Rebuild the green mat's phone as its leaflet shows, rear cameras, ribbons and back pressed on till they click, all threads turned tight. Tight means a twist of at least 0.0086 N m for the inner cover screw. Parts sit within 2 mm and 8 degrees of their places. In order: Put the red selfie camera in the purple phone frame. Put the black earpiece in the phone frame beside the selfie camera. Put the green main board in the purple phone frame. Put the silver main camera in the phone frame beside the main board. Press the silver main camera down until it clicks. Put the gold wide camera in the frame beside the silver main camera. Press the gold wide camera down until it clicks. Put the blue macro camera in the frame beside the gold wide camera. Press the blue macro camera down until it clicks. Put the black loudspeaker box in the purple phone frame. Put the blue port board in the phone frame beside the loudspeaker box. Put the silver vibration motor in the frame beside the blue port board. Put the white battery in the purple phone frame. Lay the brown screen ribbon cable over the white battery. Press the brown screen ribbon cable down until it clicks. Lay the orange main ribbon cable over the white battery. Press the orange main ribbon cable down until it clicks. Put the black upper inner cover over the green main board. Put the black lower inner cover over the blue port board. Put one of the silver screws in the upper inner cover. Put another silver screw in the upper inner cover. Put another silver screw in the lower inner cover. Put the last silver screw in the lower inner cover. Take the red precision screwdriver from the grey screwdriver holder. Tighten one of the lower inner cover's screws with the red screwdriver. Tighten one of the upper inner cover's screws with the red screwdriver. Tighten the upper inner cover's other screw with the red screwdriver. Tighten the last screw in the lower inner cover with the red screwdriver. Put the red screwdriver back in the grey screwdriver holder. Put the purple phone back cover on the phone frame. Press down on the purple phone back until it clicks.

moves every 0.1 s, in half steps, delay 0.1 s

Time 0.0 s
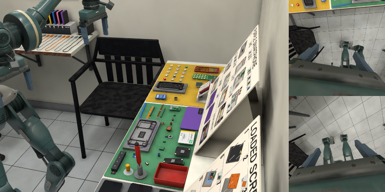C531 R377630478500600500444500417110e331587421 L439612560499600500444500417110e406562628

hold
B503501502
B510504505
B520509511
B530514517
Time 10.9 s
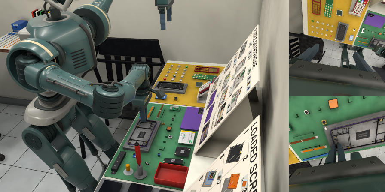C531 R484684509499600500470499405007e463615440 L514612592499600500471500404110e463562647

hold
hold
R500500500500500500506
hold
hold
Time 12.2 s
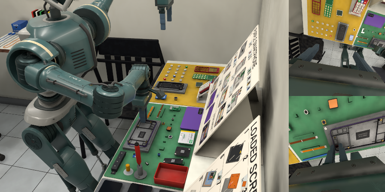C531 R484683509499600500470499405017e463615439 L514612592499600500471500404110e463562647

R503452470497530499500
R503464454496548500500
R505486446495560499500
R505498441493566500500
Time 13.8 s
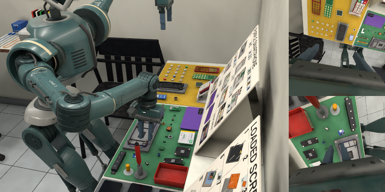C531 R486674466490599490409495542023e443609417 L514612592499600500471500404110e463562646

R505504446493564497500
R502514450495558499500
R502528457496548500500
R501542471496530500500
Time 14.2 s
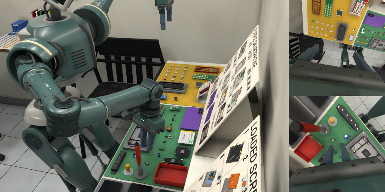C531 R486675455486599491438499579023e437609413 L514612592499600500471500404110e463562646

R501546486497512499500
R500536496
R500524500
R500510500
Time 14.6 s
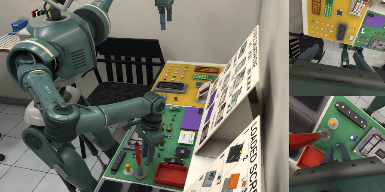C531 R486684451485598491450500587023e436613413 L514612592499600500471500404110e463562646

R500504500
hold
hold
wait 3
R500506500
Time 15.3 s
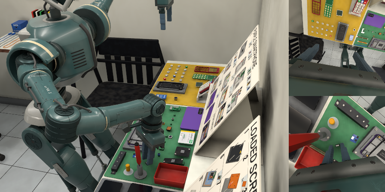C531 R486685451485598491450500586023e436614413 L514612592499600500471500404110e463562646

R498514501
R498516501502500499500
R500512500
hold
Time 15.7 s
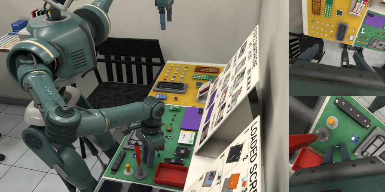C531 R486688451485599491450500586023e436615413 L514612592499600500471500404110e462562646

hold
hold
R498500501500500500497
hold
R500500500500500500497
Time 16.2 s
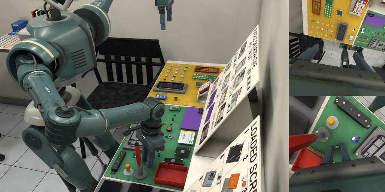C531 R486688451485599491450500586020e436615413 L514612592499600500471500404110e462562646

hold
R500500500500500500497
hold
R500500500500500500497
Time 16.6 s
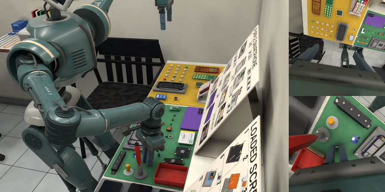C531 R486688451485599491450500586014e436615413 L514612592499600500471500404110e463562646

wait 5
R500488500
R501470502
R501446506500498500500
R499432517500494500500
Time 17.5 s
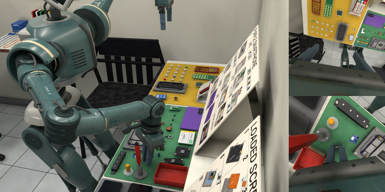C531 R486685451485599492450500586013e436614413 L514612592499600500471500404110e463562646

R499442549500480500500e523472512
R501462583500468500500e548478530
R500484602498462501500
R499496608498460501500
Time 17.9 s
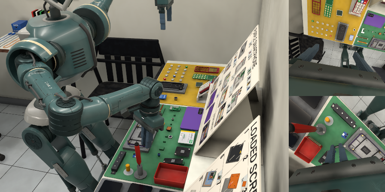C531 R486674461487599490438500579013e441609415 L514612592499600500471500404110e463562647

R501498611500458500500
R500500609502460499500
R500500609502460499500
R501502607500460500500
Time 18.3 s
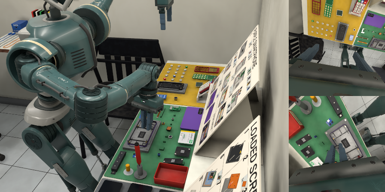C531 R487673484491599486418501557013e455609428 L514612592499600500471500404110e463562647

R501506595500464500500
R501512579500470500500
R499526552502482499500
R499538526502492499500
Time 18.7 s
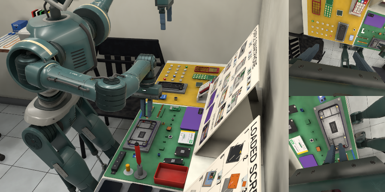C531 R487674505495598483406501533013e466611444 L514612592499600500471500404110e463562647

R499536510
R500524504
R501512502
hold
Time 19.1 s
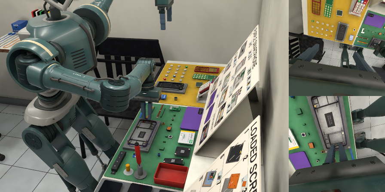C531 R487681508496599483405501530013e467615448 L514612592499600500471500404110e463562647

hold
hold
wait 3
R500504500
R502508499
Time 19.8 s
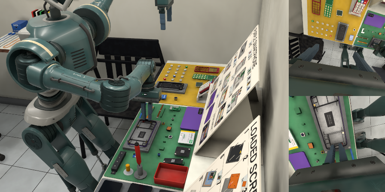C531 R487682508496599484405501530013e467615448 L514612592499600500471500404110e463562647

R502510499
R500506500501500502500
R500504500
hold
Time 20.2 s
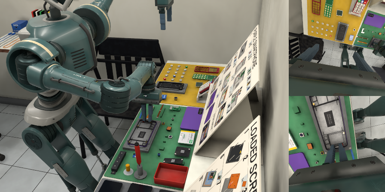C531 R487683508495599484405500530013e467616448 L514612592499600500471500404110e463562647

hold
hold
R500500500500500500505
hold
hold
